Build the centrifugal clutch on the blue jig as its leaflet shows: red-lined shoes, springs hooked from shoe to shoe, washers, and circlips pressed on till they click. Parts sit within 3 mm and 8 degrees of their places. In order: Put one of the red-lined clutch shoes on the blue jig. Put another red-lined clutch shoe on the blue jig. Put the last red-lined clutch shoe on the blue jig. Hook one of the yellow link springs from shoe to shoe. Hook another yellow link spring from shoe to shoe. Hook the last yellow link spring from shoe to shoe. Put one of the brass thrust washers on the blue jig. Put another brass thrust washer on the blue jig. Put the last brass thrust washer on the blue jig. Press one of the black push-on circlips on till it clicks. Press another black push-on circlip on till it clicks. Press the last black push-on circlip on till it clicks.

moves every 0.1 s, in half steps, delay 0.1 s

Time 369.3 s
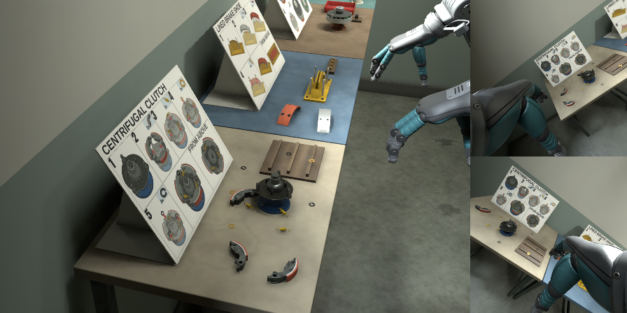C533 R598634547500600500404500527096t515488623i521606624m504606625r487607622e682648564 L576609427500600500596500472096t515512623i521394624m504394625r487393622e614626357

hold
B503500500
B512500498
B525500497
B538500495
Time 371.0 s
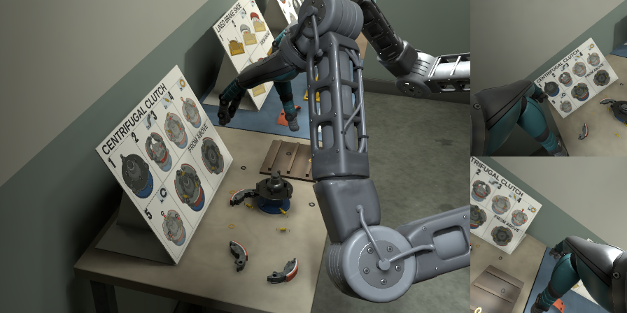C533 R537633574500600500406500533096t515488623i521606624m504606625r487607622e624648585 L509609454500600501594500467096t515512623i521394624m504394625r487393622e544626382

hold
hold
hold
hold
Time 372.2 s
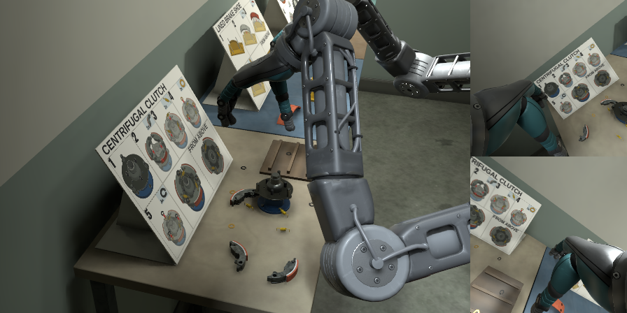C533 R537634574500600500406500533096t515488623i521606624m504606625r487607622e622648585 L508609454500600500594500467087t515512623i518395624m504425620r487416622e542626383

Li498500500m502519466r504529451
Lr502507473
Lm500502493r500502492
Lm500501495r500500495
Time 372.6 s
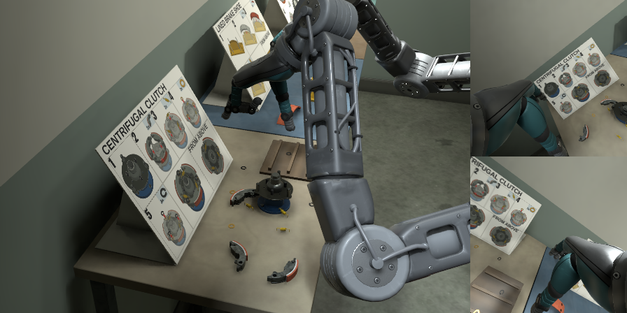C533 R537634574500600500406500533096t515488623i521606624m504606625r487607622e622648585 L508609454500600500594500467072t515512623i515395624m506456579r490460570e542626383

L499510507500502500500t500490501i500510501e501498493
L496530523501508497500t500488501i500511501e504496483
L494552539502514495500t500486501i500514501e506494478
L492570551504518494500t500488500i500513500e508496473
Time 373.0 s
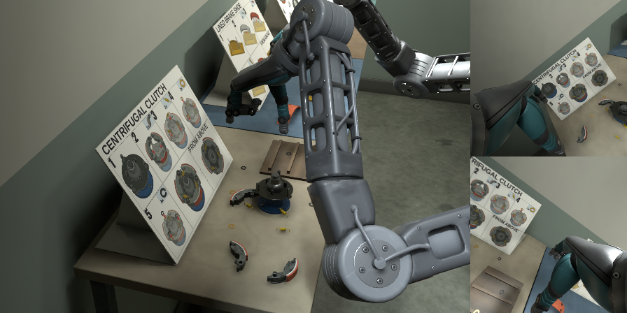C533 R537634574500600500406500533096t515488623i521606624m504606625r487607622e622648585 L508613458501600501593499463056t515502624i515405625m506457574r490460566e542625382

L490584560506522493500t500487500i500513500e506512489
L490594567506524493500t500487500i500512500e504534505
R501500502 L490596571506524493500t500488500i500512500
L490596571507524495500t500490500i500512500e504556531
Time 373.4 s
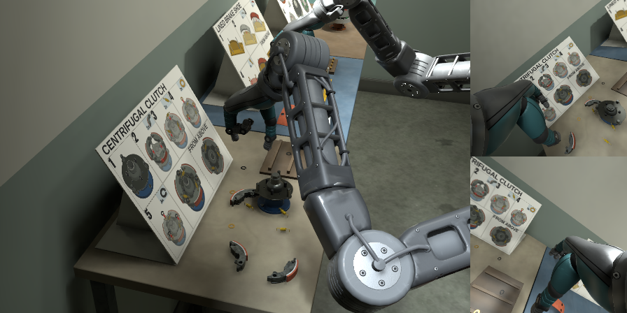C533 R537634574500600500406500533096t515488623i521606624m504606625r487607622e622648585 L506630470506600503586496449033t515487624i515421625m506457574r490460566e543627380

L490596571509526494500t500491500i500505500e506560536
L490598571509526494500t500493500i500504500
L489596569509524494500t500497500i499503500
L489596569509524494500i500502500
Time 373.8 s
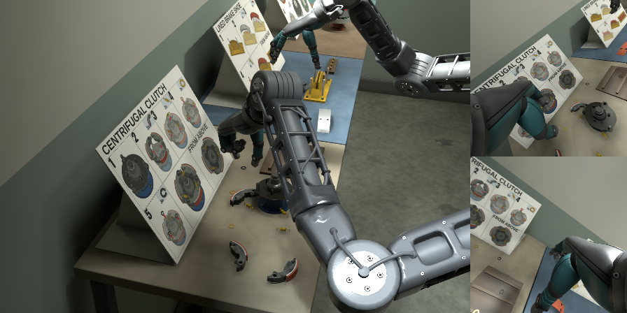C533 R537634574500600500406500533096t515488623i521606624m504606625r487607622e622648585 L504650485512599506575495434018t515476625i516429625m506457574r490460566e544638387

L487596570509524496500t501488497i501513497m500500498r500500498
L489596569509524496500t500495499i500505499m500499500r500500499
L490592567509522496500t501487497i502513497m500500498r500500498
L490582560507520497500t499506502i499494502m500500501r500500501
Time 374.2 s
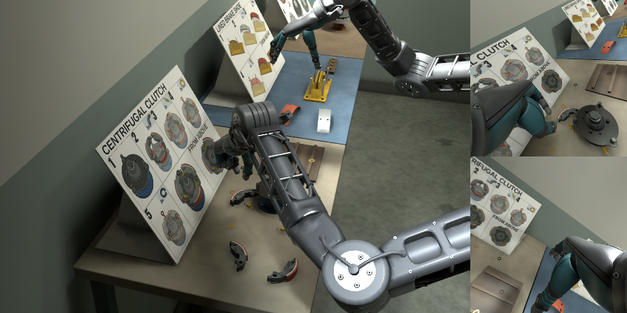C533 R537634574500600500406500533096t515488623i521606624m504606625r487607622e622648585 L501670500517598510563497422007t516469623i516438624m506456573r490460565e546647396

L491572553507518497500
L493558542506514498500t499508502m500500502
L495540530504510498500t500503500
L497520514
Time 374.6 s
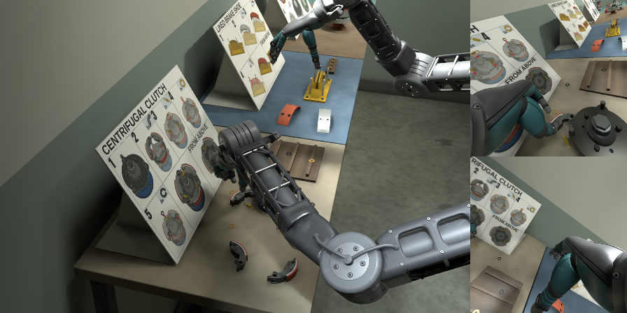C533 R537634574500600500406500533096t515488623i521606624m504606625r487607622e622648585 L500684510521597512553499415014t515474625i515433626m506457574r490460566e548652406

L499504503503502501500
hold
hold
L508508510500498500500
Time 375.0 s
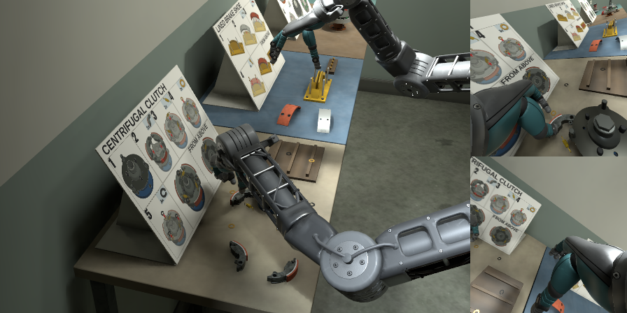C533 R537634574500600500406500533096t515488623i521606624m504606625r487607622e622648585 L499685511521597513551500414015t515474624i515433626m506457574r490460566e548653408

L517518515
L519526516500498500500
L513526510
L507524506
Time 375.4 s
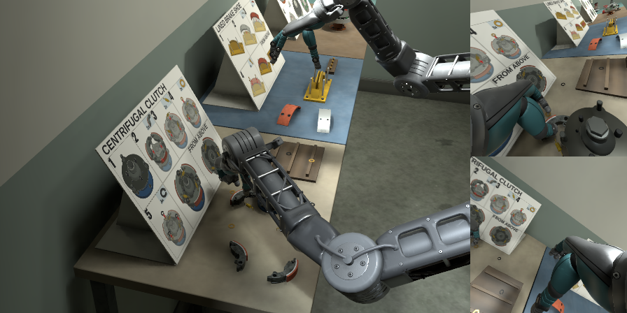C533 R537634574500600500406500533096t515488623i521606624m504606625r487607622e622648585 L502689513520597513553500415015t515474624i515433626m506457575r490460566e549654409

L503520503
L500512500
L500504500
hold
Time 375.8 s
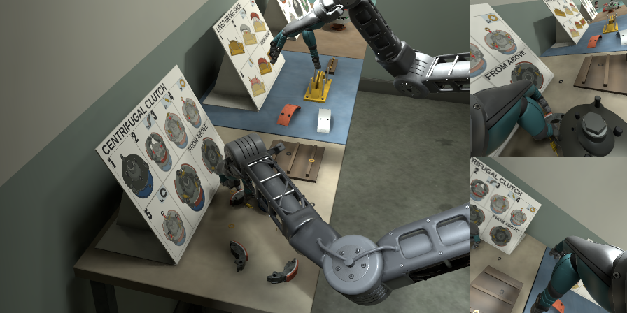C533 R537634574500600500406500533096t515488623i521606624m504606625r487607622e622648585 L503692514520597513553500415015t515474624i515433626m506457575r490460566e550656409

hold
Lt500494500i500506500
hold
Li500507500
Lt500501500i501505500
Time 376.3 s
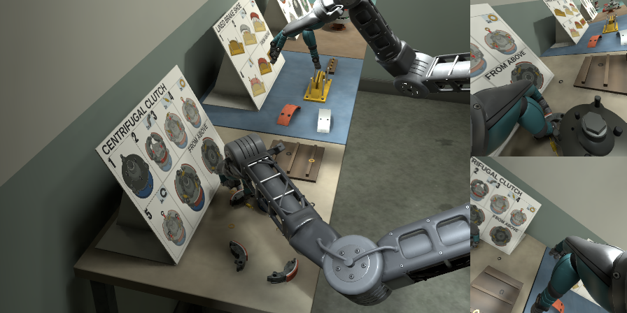C533 R537634574500600500406500533096t515488623i521606624m504606625r487607622e622648585 L503692514520597513553500415008t515471625i515437626m506457574r490460566e550656409

Lt501490497i502512496m500500498r500500499
Lt501481494i503519493m500500497r500500497
Lt502477492i503520491m500500497
Lt502481494i503515494m500500497r500500497
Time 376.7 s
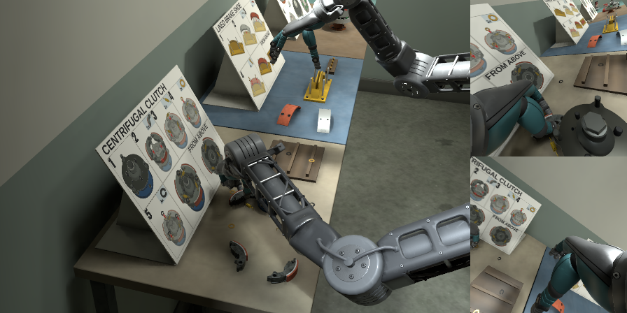C533 R537634574500600500406500533096t515488623i521606624m504606625r487607622e622648585 L503692514520597513553500415006t515470624i516441625m506456572r490459564e550656409

L494494502m500500497r500500497
L486484503i503516494m500500497
L483468505t502483495m500500497r500500497
L487454505e485474506
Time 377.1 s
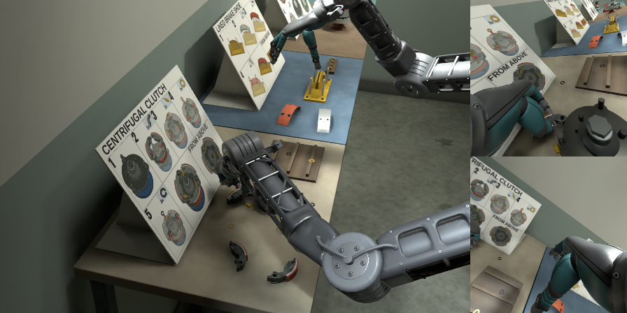C533 R537634574500600500406500533096t515488623i521606624m504606625r487607622e622648585 L501690514520597513553500415005t515469624i516440625m506456569r490459561e550655410

L493436505t502481494i502518493m500500497r500499497
L498420501t503477492i503522491m500500497
L514420503500506500500t504474490i505525489m500500497r500499498
L538438508500516500500t504470488i506528487m500500497r500499498
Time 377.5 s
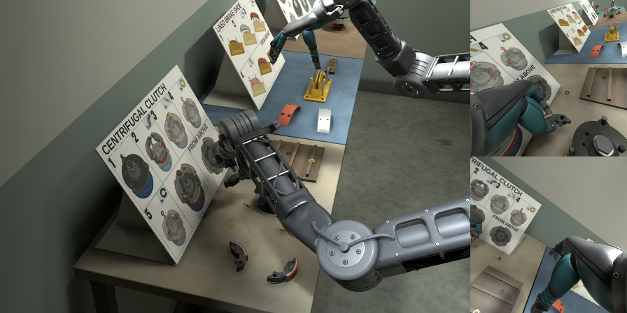C533 R537634574500600500406500533096t515488623i521606624m504606625r487607622e622648585 L500676515520597513552500415005t515469624i515440625m507456565r490458557e547650411

L559466513500526500500t504467485i506531484m500499498r500499499
L571494516499532498500t505464483i507534482r500499499
L566512514497530499500i507534481
L553514513499524498500t505465483
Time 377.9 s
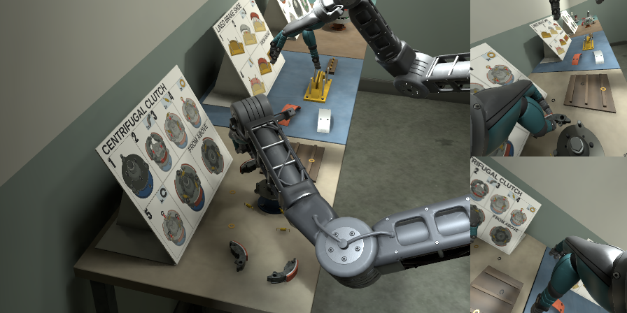C533 R537634574500600500406500533096t515488623i521606624m504606625r487607622e622648585 L513671517522597508536500407004t515468624i516440625m507455563r490457556e546648411

L531508507500514500500
L514502503500506500500
hold
hold
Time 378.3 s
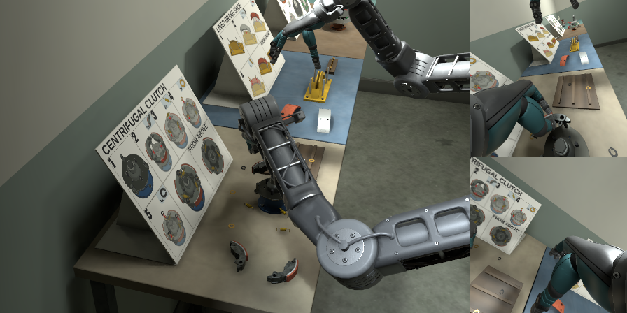C533 R537634574500600500406500533096t515488623i521606624m504606625r487607622e622648585 L519673519523597506527500404004t515467624i516440625m507455563r490457556e547650412

hold
L497500499501496502500
L499502498501488508500
L500504496501486513500
L501506497501492508500
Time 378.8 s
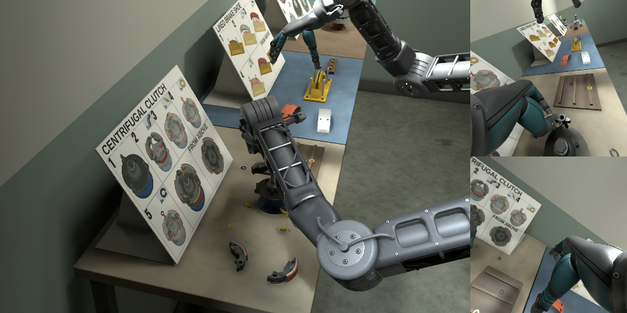C533 R537634574500600500406500533096t515488623i521606624m504606625r487607622e622648585 L518673518521598507531501405004t515467624i516440625m507455563r490457556e547650411

L500506500
L498504501
L500504500
L500504500
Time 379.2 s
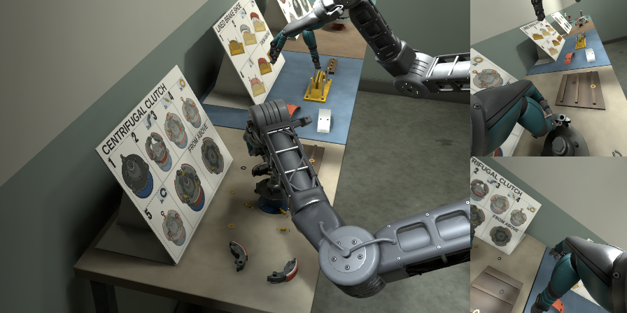C533 R537634574500600500406500533096t515488623i521606624m504606625r487607622e622648585 L518674518517598509534502406004t515467624i516440625m507455563r490457556e547651409

L500504500
L498502501
L500504500
L500506500
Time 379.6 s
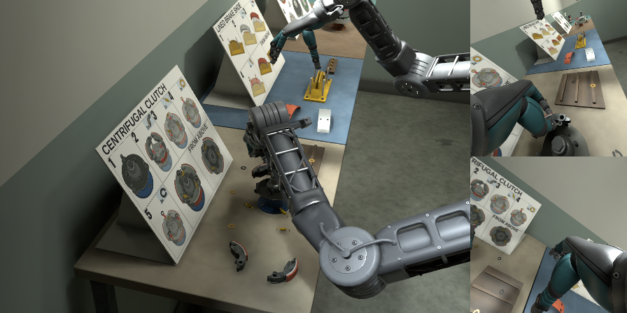C533 R537634574500600500406500533096t515488623i521606624m504606625r487607622e622648585 L518675518517598508534502406004t515467624i516440625m507455563r490457556e548652409

L500510500
L500510500
L500512500
L498512501499500498500
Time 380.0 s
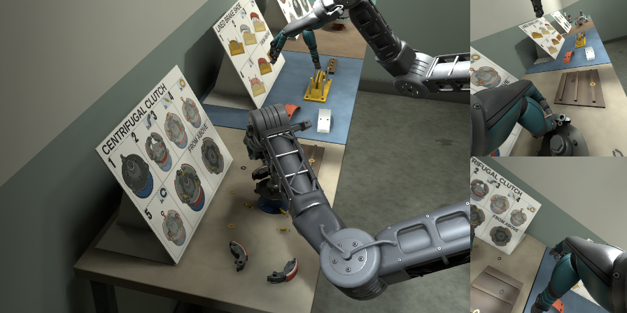C533 R537634574500600500406500533096t515488623i521606624m504606625r487607622e622648585 L518677518517598509534502406004t515467624i516440625m507455563r490457556e548653409

L500512500
L500510500
L499508498
hold
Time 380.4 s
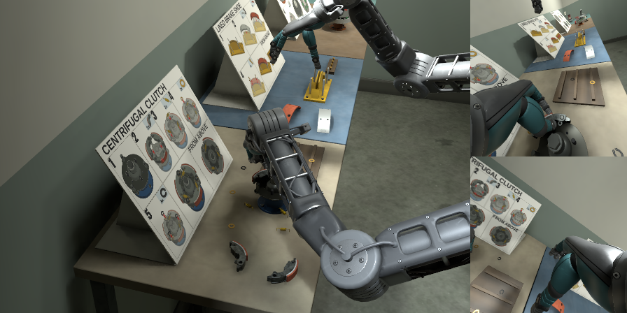C533 R537634574500600500406500533096t515488623i521606624m504606625r487607622e622648585 L518680518518598508534502406004t515467624i516440625m507455563r490457556e549654409

hold
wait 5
Lt503481494i503519493
Lt499500500i500501500
Lt500502500i500498500
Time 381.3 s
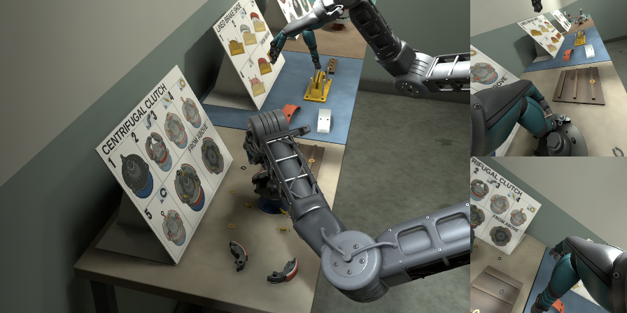C533 R537634574500600500406500533096t515488623i521606624m504606625r487607622e622648585 L518680518518598508534502406005t516468624i516440625m507455563r490457556e549654409

Lt500503500i500496500
hold
hold
L500500500494500500500t500502500
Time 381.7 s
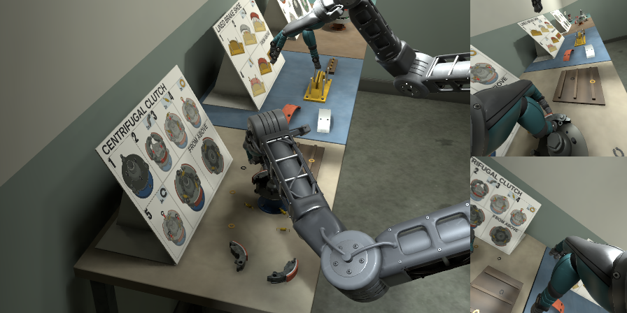C533 R537634574500600500406500533096t515488623i521606624m504606625r487607622e622648585 L518680518518598508534502406009t516470624i516436626m507455563r490457556e549654409

L502498499482500503500
L502496499470500506500t499503500
L503494501464500508500t499504500
L502494499465502510500t500502500
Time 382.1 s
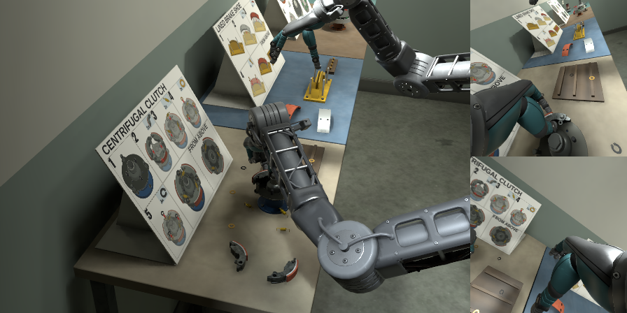C533 R537634574500600500406500533096t515488623i521606624m504606625r487607622e622648585 L518680518516599497534492406010t516471624i516435626m507455563r490457556e547650413

L502496499469502508500i500502499e489460541
L502496499476500505500
Lt500499500
Li500504499
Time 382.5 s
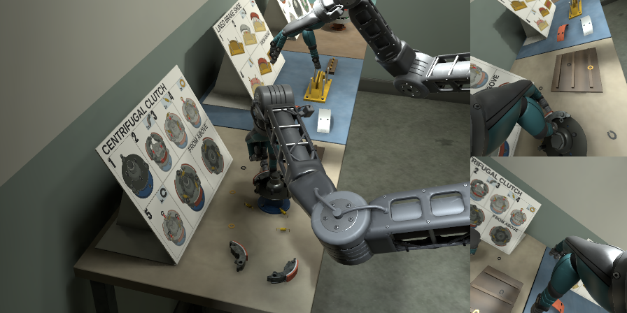C533 R537634574500600500406500533096t515488623i521606624m504606625r487607622e622648585 L518679517511596476535473410013t516473624i516434626m507455563r490457556e545643422

hold
Li500505499
L500492500505502502500
L501476502511502506500i501506499
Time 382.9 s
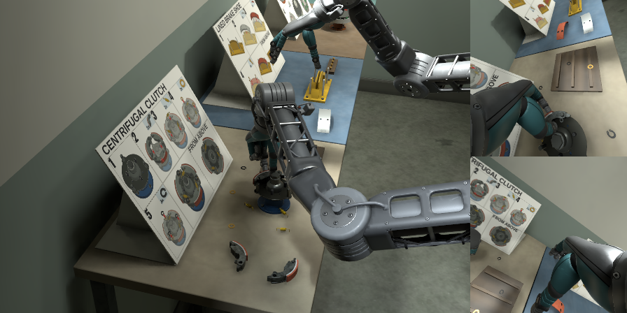C533 R537634574500600500406500533096t515488623i521606624m504606625r487607622e622648585 L519679517511596474535472410012t516472624i515433626m507455563r490457556e545642422

L500458500516502507500t500503500i501501499m500501505r500502504
L500442500518500508500i500497500m500501504r500501505
L499446487516498507500i499495501m500501508r500500507
L501464465510496504500r500501506
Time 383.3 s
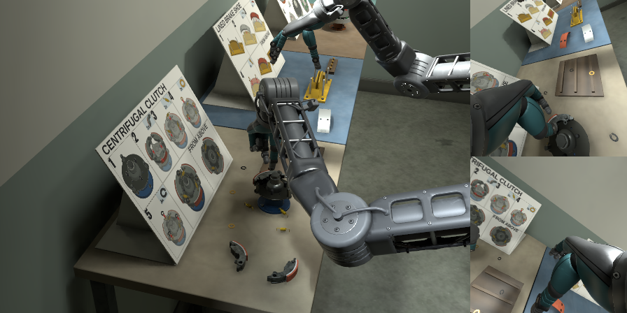C533 R537634574500600500406500533096t515488623i521606624m504606625r487607622e622648585 L518671518506598484535483408012t515474624i516436625m507456566r490459559e544642418

L504488436505494502500i500498500m500499504r500501505
L507506411503490501500i500499500m500500502r500501503
L507516394503488501500m499500502
L507520385505486502500
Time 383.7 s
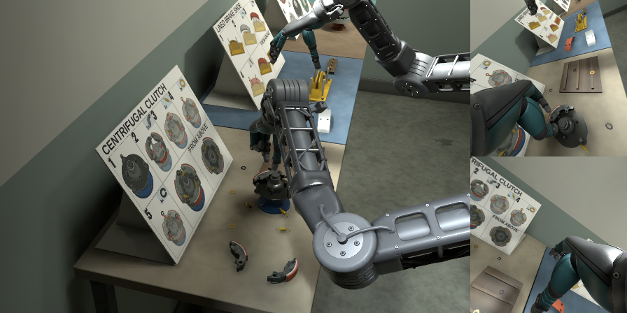C533 R537634574500600500406500533096t515488623i521606624m504606625r487607622e622648585 L519667506503599489540489409015t515474624i515432625m507456572r490459565e544644405

L506520381505486502500m500500502e531508373
L507520379505486502500
L505518379505486502500
L508520380505486502500
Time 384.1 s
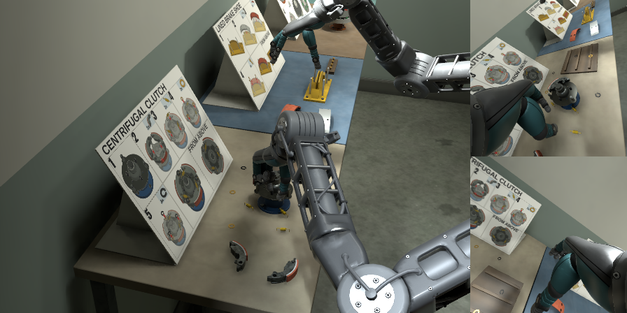C533 R537634574500600500406500533096t515488623i521606624m504606625r487607622e622648585 L520671482502600494549494413015t515475624i515431626m506457574r490459566e550646379

L508520380504486500500
L507520383504486500500
L505520390505488502500
L505524405503490503500
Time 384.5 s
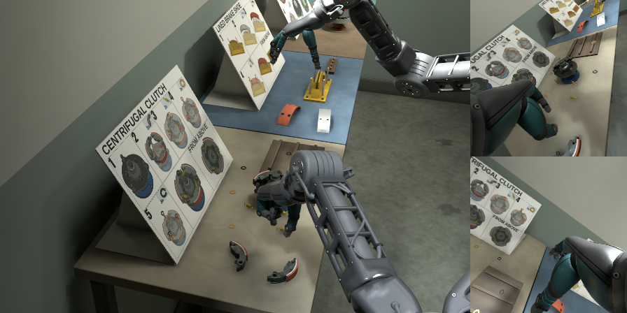C533 R537634574500600500406500533096t515488623i521606624m504606625r487607622e622648585 L522675457501600498558498418015t515475624i515431626m507457574r490459566e564641354

L505530431503492501500
L503540464
L499536487
L499520498
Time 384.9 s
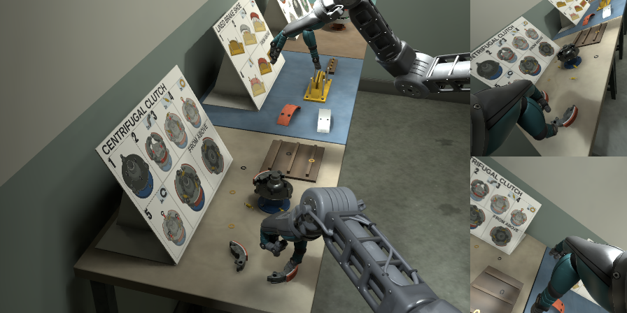C533 R537634574500600500406500533096t515488623i521606624m504606625r487607622e622648585 L523681443500600500562500422015t515475624i515431626m507457574r490459566e574632340

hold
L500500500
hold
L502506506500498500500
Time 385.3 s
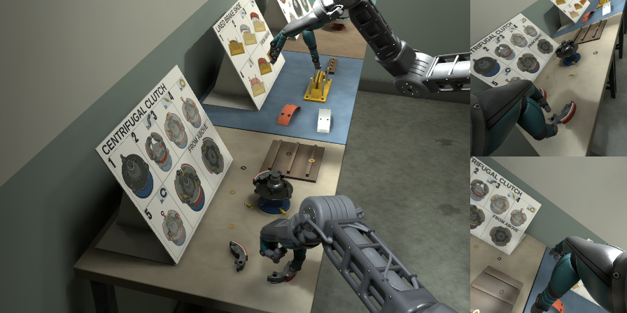C533 R537634574500600500406500533096t515488623i521606624m504606625r487607622e622648585 L523684442500600500562500422015t515475624i515431626m507457574r490459566e575632340

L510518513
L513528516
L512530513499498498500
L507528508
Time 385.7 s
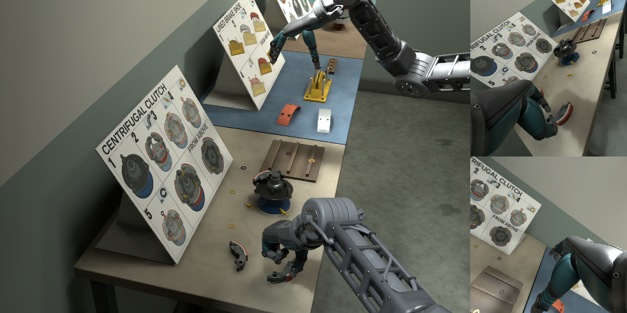C533 R537634574500600500406500533096t515488623i521606624m504606625r487607622e622648585 L524687444500600500563500422015t515475624i515431626m507457574r490459566e574635342

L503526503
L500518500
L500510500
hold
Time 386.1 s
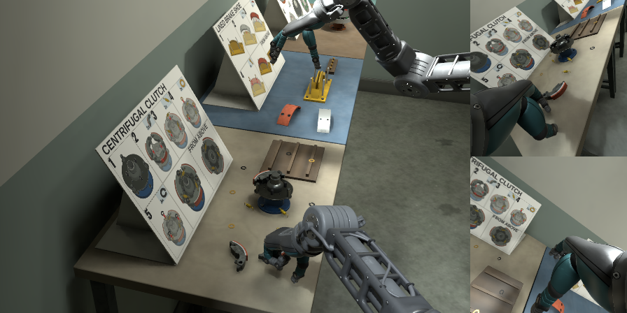C533 R537634574500600500406500533096t515488623i521606624m504606625r487607622e622648585 L525692445500600500563500423015t515475624i515431626m507457574r490459566e574637343

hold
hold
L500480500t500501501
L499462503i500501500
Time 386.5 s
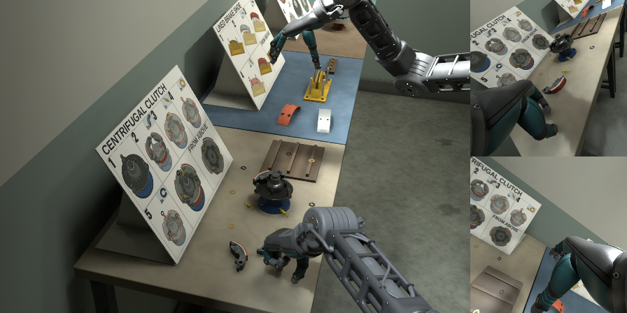C533 R537634574500600500406500533096t515488623i521606624m504606625r487607622e622648585 L525693445500600500563500423015t515475624i515431626m507457574r490459566e574638343

L493458514501504502500t500500501
L484468530500506500500t500499500
L474480554500510500500e460532544
L470490570500512500500
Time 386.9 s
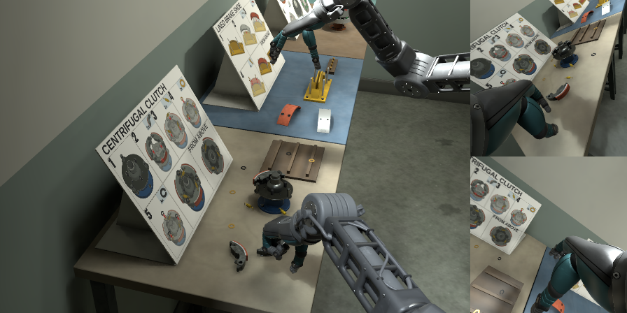C533 R537634574500600500406500533096t515488623i521606624m504606625r487607622e622648585 L523685448500600500562500421015t515475625i515432626m507457574r490459566e572638345

L472496565501512502500
L479498549501510502500
L488500524500506500500
hold
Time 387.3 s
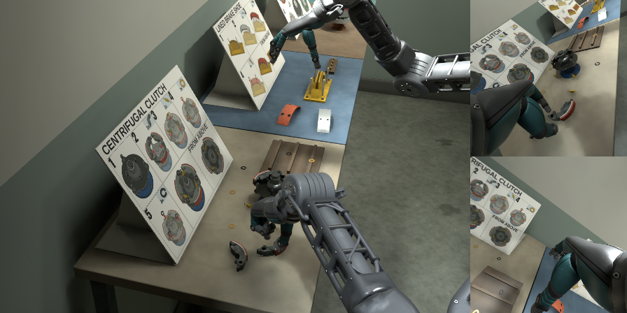C533 R537634574500600501406500533096t515488623i521606624m504606625r487607622e622648585 L518684461500600500555500417015t515474625i515432626m507457574r490459566e563645356

hold
hold
L509510507
L516520513501498502500
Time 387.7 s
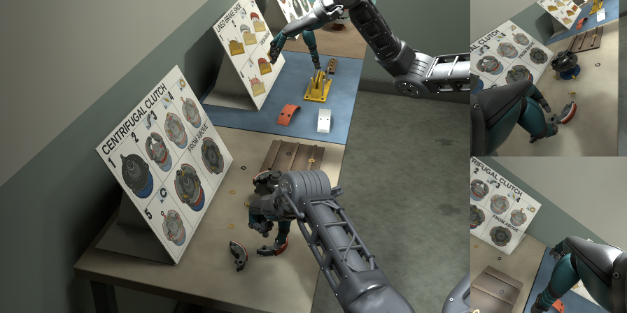C533 R537634574500600500406500533096t515488623i521606624m504606625r487607622e622648585 L517684462500600500554500416015t515474625i515432626m507457574r490459566e563646357

L519528514
L515530509500498500500
L506526504
L501522502
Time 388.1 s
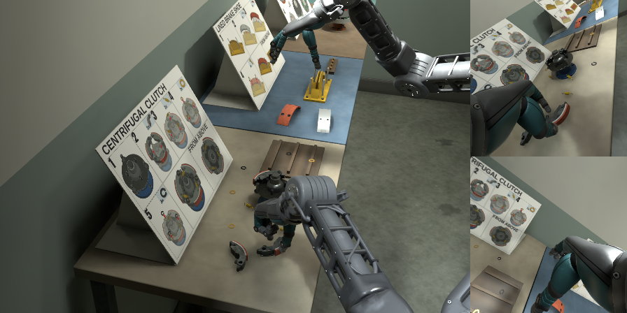C533 R537634574500600500406500533096t515488623i521606624m504606625r487607622e622648585 L521689464500600500555500417015t515474625i515432626m507457574r490459566e564648358

L500512500
hold
hold
Lt500495500i500506500
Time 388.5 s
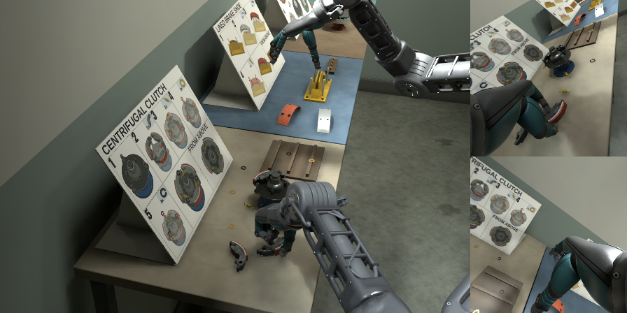C533 R537634574500600500406500533096t515488623i521606624m504606625r487607622e622648585 L521692464500600500555500417015t515474625i515432626m507457574r490459566e564649358

L500500500
Lt500495500i500501500
Lt500495500
Lt500494498i501509498
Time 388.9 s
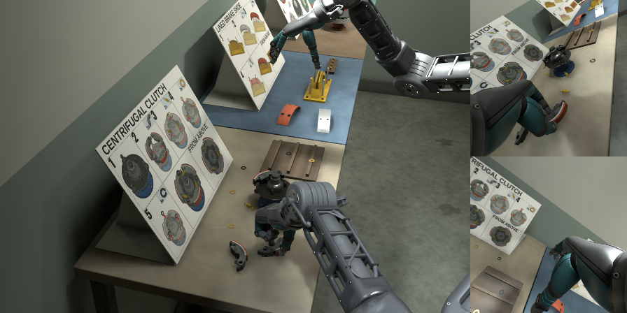C533 R537634574500600500406500533096t515488623i521606624m504606625r487607622e622648585 L521692464500600500556500417009t516470625i515435626m507457574r490459566e564649358

Lt501486495i503519494m500500497r500500497
L498496501t501485494i503520493
L499478503500504500500t501483494i502517494m500500497r500500497
L497456510500512500500i502515495m500500497r500500497
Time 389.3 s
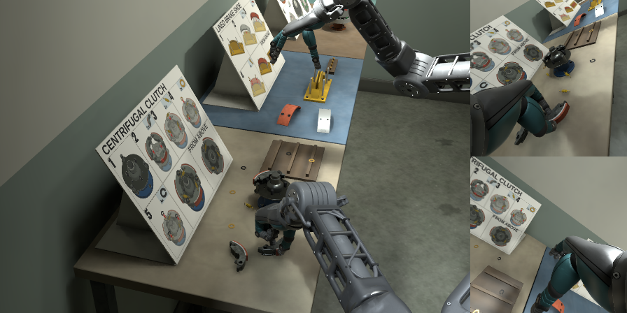C533 R537634574500600500406500533096t515488623i521606624m504606625r487607622e622648585 L521691464500600500555500417005t515468624i516439625m507456572r490459563e564649358

L493448531500534500500t502481494i503517494m500500497
L488452550500558500500t502482494m500500497r500500497
L485458564500574500500t503479492i504521492m500500497r500499497
L484460567500580500500t503475490i505525489m500500497
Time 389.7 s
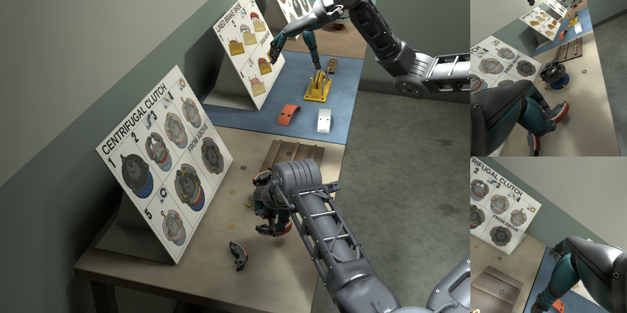C533 R537634574500600500406500533096t515488623i521606624m504606625r487607622e622648585 L519682471500600500529500404004t515467624i516439625m507456568r490459560e559648363

L487462568500582500500t503472488i505528487m500500497r500499497
L487464568500582500500t504469486i506531485m500500497r500499498
L487464568500582500500t504466483i507534482
L487464568500580500500m500499498r500499499
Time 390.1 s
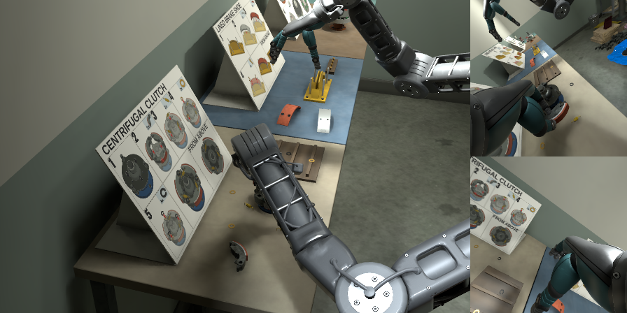C533 R537634574500600500406500533096t515488623i521606624m504606625r487607622e622648585 L516674485500600500471500404004t515467624i515439625m507456565r490458557e548646383

L487470564500576500500
L488482557500568500500
L493508537498546501500
L497526519499522503500
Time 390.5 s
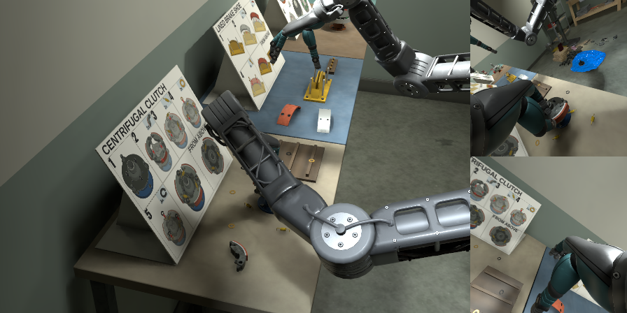C533 R537634574500600501406500533096t515488623i521606624m504606625r487607622e622648585 L514669498501600501427501431004t515466623i516439625m507455563r490457556e542640409

L499526503499508503500
hold
hold
L498498501
